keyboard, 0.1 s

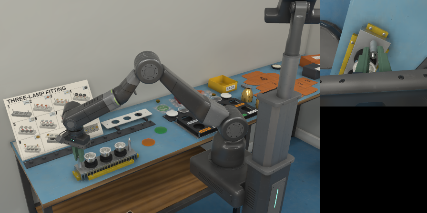R -355 882 1225, 0 100 0, -90 0 44, 15. Base. Camera 975, 0 46 89, 100 1 0

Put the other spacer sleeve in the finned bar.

> f2 x4
